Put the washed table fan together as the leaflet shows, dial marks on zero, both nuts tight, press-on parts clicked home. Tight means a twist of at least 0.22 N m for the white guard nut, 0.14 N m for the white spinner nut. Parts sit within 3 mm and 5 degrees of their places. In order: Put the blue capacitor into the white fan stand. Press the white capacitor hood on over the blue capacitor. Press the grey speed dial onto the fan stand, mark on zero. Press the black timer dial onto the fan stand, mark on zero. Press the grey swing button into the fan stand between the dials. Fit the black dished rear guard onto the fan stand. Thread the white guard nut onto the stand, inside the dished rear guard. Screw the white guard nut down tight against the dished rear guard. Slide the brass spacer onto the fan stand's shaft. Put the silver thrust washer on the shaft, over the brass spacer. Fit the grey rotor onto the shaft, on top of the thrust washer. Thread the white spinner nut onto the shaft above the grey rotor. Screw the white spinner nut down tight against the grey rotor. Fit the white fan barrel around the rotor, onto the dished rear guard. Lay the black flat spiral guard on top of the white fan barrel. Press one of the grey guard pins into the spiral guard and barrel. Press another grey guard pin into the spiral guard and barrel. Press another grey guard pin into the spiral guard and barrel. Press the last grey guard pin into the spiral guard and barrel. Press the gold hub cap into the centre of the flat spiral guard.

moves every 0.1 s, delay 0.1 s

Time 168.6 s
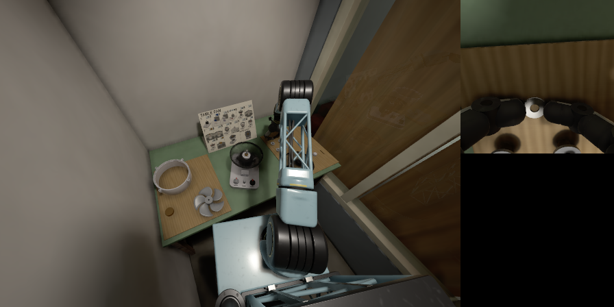C551 R586726473503600501595497531016t500477657i530614665m500516661r470614665e559581389

R498482498
R494470494
R483463482500498500500
R472462469499496500500
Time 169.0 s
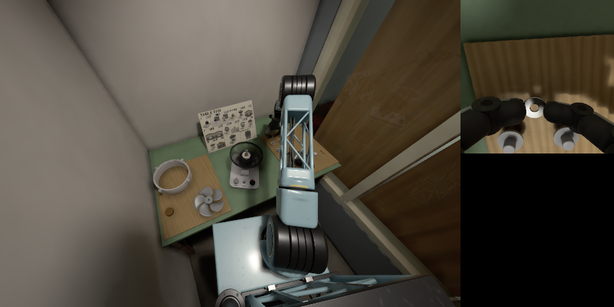C551 R584718471503600502595497531016t500477658i530610668m500516661r470611667e558575386

R465463461499495501500
R463465459499496501500
R462466457499496500500
R460466457499495500500
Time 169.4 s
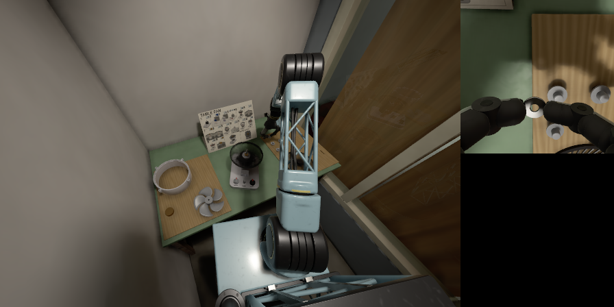C551 R570703456502600502593497537016t500477658i530610668m500516661r470611668e551555376

R460465457499495500500e484457464
R461466457499495501500e485459463
R462466457499495501500e484462462
R461466457498495500500e483464460
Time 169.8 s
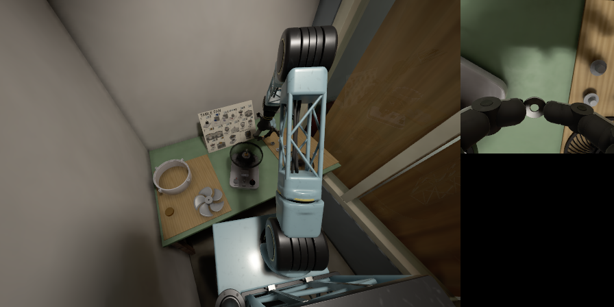C551 R554690438502600503590497543016t500477658i530610668m500516661r470611668e543537361

R461465457498496500500e484467458
R462465457499496501500
R461466457499495501500
R462468458499495500500
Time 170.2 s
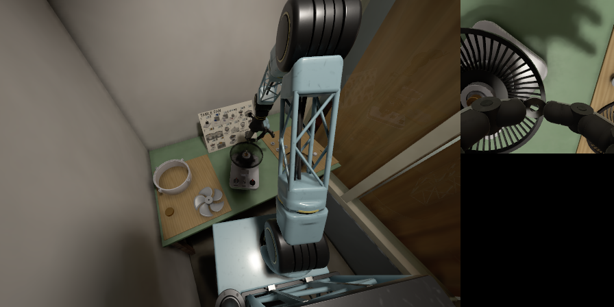C551 R538675421501600503587497549016t500477658i530610668m500516661r470611668e537522343

R466480463498496500500
R472494469498497500500
R483511482
R493519493499499501500
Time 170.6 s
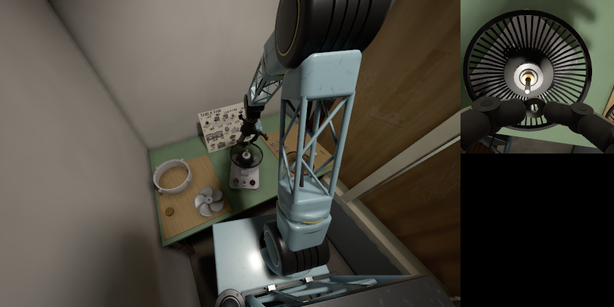C551 R525669407502600502584497554016t500477658i530610668m500516661r470611668e532514328

R499515499
hold
R500499500500500500500
hold
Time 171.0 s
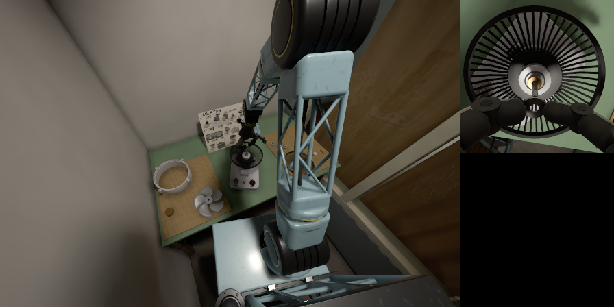C551 R524674406501600502584498554016t500477658i530610668m500516661r470611668e531515331

hold
hold
hold
hold
R501506500
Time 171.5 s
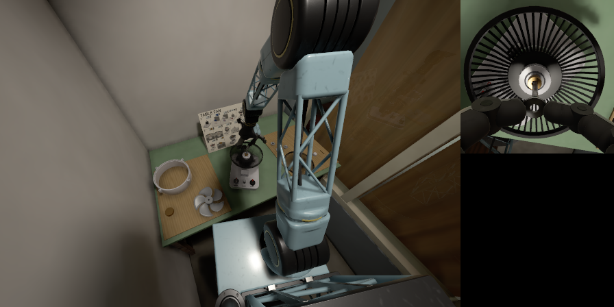C551 R524674406501600501584498554016t500477658i530610668m500516661r470611668e531515331

R501512499
R500513500
R500510500
R500508500
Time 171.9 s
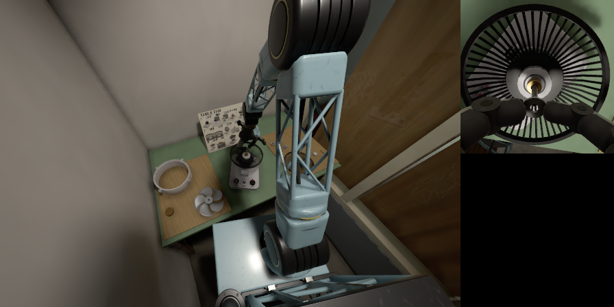C551 R525678406501600501584498554016t500477658i530610668m500516661r470611668e531517334

R501508499
R500505500
hold
R500500500
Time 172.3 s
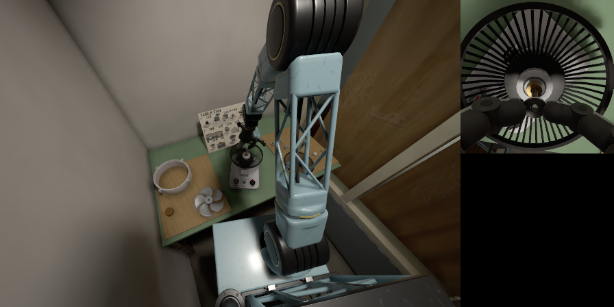C551 R525680406501600501584498554016t500477658i530610668m500516661r470611668e531518336

hold
R501502500
R500507499503500496500
R499514499505500492500
R497517499506500491500t500503499m500497498
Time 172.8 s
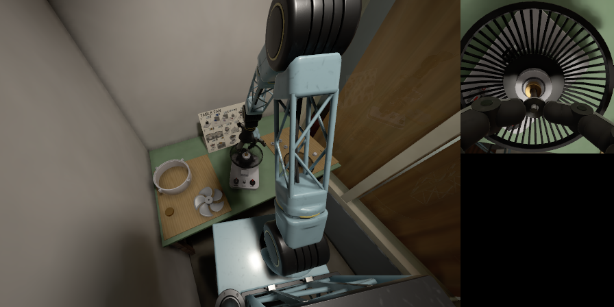C551 R525682406503600503584496554015t500477658i530610668m500515660r470611668e529519336

R498516500505500492500
R499513499504500495500m500496498
R499510500
R500505500501500499500
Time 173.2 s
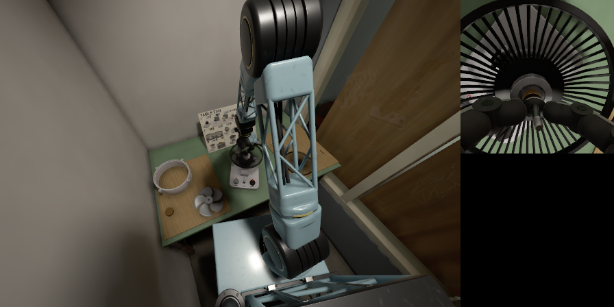C551 R525688406513599509583484553015t500478658i530610668m500516660r470611668e518521338

hold
hold
Rt500501500m500497499
Rm500499500
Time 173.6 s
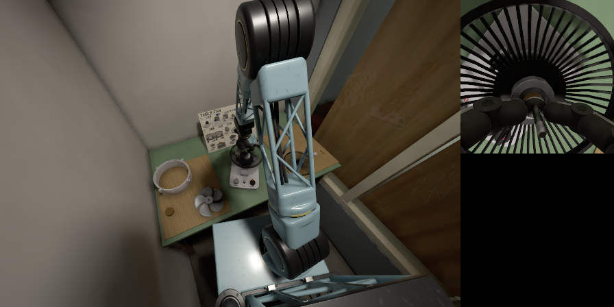C551 R525689406514599510583483553015t500478658i530610668m500516661r470611668e516522338

Rt500499500m500501500
hold
Rt500498500m500502500
Rt500497500i500503498m500504500r500503498
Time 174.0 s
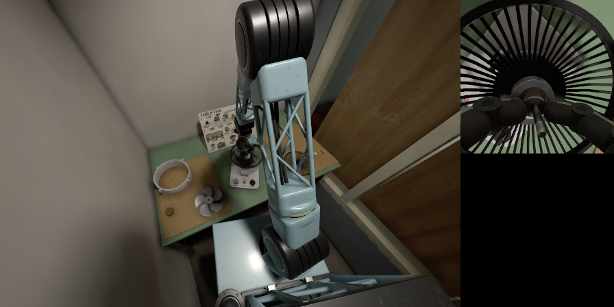C551 R525689406514599510583483553016t500477658i530610668m500517661r470611668e516522338

Rt500495500i500509494m500507500r500508494
Rt500495500i500511492m500508500r500511492
Rt500497500i500510492r500510492
Rr500507495
